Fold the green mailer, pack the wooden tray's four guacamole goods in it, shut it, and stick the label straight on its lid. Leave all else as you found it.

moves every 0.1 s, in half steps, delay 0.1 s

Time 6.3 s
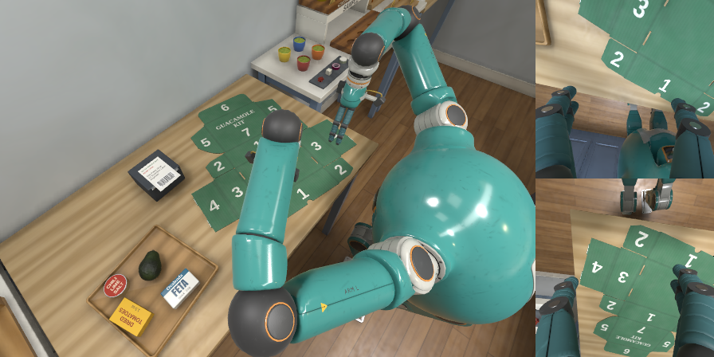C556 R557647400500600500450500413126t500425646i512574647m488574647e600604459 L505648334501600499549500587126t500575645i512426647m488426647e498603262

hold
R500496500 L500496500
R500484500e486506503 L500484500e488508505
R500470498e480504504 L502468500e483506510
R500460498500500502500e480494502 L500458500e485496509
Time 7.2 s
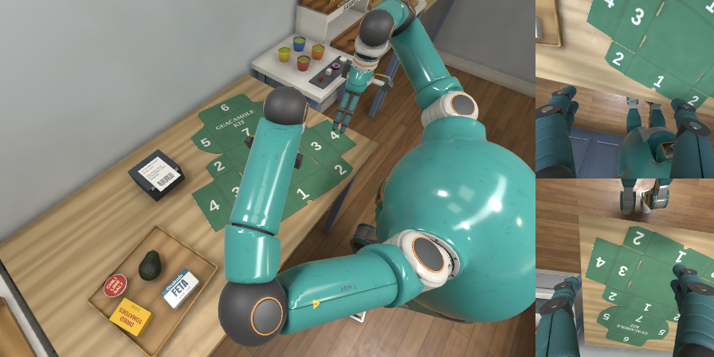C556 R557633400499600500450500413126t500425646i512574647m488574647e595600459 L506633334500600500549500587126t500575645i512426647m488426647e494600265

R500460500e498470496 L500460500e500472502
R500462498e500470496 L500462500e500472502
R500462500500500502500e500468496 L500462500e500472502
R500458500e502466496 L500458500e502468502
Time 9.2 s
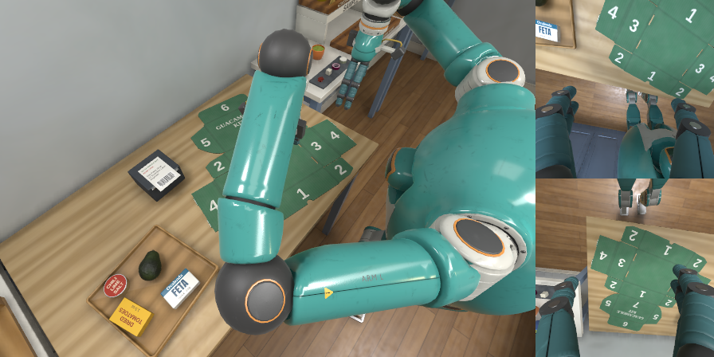C556 R555615400497600498449497414126t500425646i512574647m488574647e597586456 L505614334500600500549500587126t500575645i512426647m488426647e496586267

R472522501489506511500e513514509
R464524501489506513500e517516512
R460528504487506515500e519520512
R454532506486508519500e523524514
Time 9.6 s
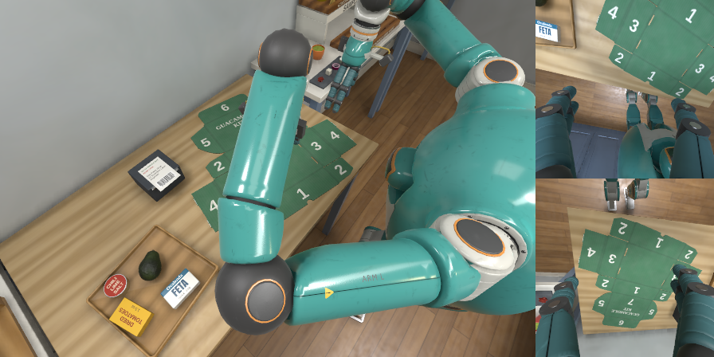C556 R547620400488599489446485417126t500425646i512574647m488574647e600590459 L505613334500600500549500587126t500575645i512426647m488426647e496585267

R451538511486508521500e526528516
R447538517488508525500e528530515
R444538521488508527500e532530515
R442538526489506531500e536530515
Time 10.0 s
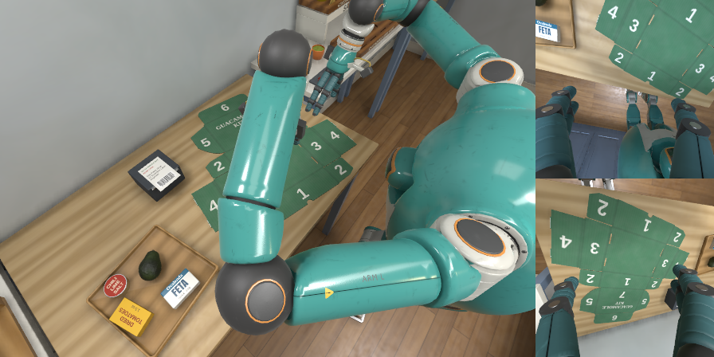C556 R535629403470594482446467423126t500425646i512574647m488574647e606596462 L505614334500600500549500587126t500575645i512426647m488426647e496585267

R443540532491506533500e538534515
R447542537495504535500e542532514
R450538541498502538500e549526513
R456534542500500540500e549528511
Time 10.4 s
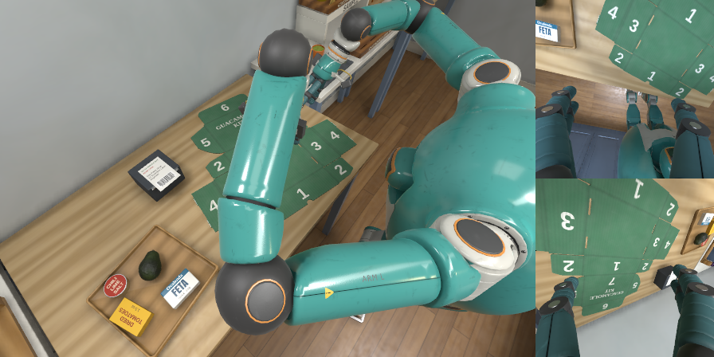C556 R522638412446582479454451426126t500425646i512574647m488574647e615603465 L505614334500600500549500587126t500575645i512426647m488426647e496585267

R460528542504498542500e549526509
R466520539508494543500e547522508
R469504535513488549500e549514505
R474490525519484552500e543512504
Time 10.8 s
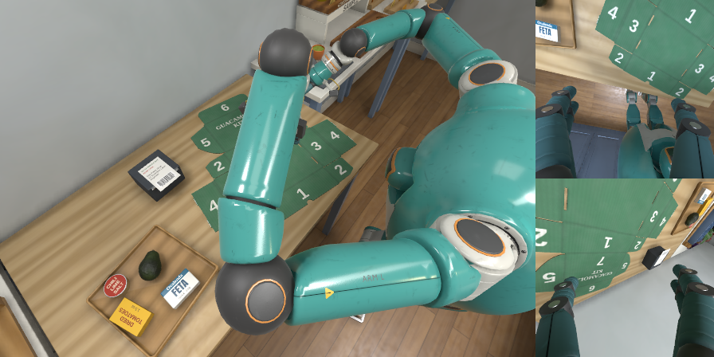C556 R514642421424562480476444421126t500425646i512574647m488574647e625608466 L505614334501600500549500587126t500575645i512426647m488426647e496586267

R481468510523478556500e538506502
R487452489528470558500e528502501
R493430471534462561500e520496500
R503420451538458563500e514494501
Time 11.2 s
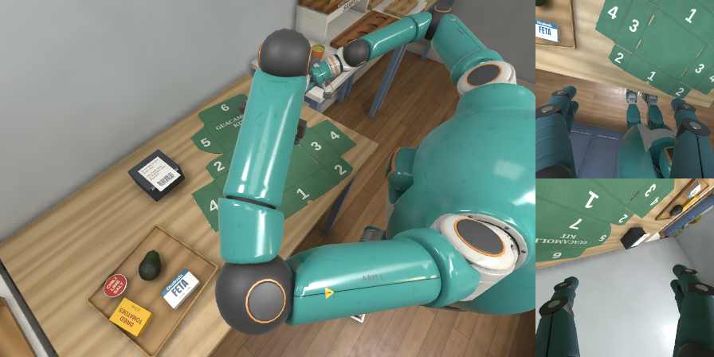C556 R510631419409530471516462409126t500425646i512574647m488574647e631608467 L505614334500600500549500587126t500575645i512426647m488426647e496585267

R516420438540454561500e506490499
R529428425541450556500
R542436418543448554500
R555456419547446550500e498488500
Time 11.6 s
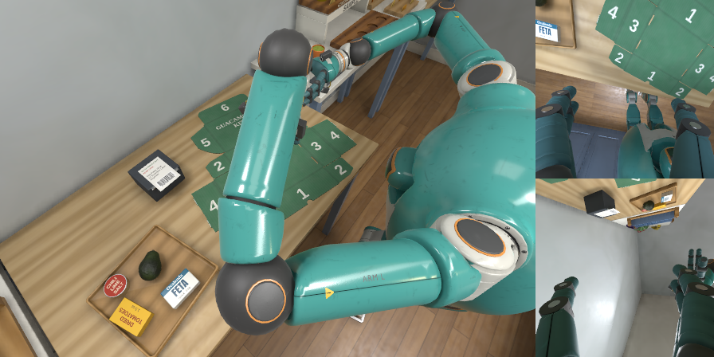C556 R515616405415507448552500415126t500425646i512574647m488574647e632606467 L505614334500600500549500587126t500575645i512426647m488426647e496585267

R563476422548446546500e496490500
R568500431550446539500e496488500
R571518443554448535500e498486500
R570534457555450529500e498486500
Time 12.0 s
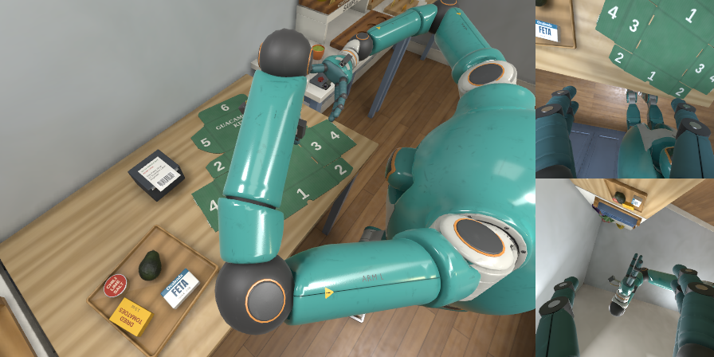C556 R531613386443512418573553457126t500425646i512574647m488574647e631602466 L505613334500600500549500587126t500575645i512426647m488426647e496585267

R568550474556452523500e494486499
R562558492556456521500e496486498
R555564507556460517500e496488498
R548566522556462515500e496488498
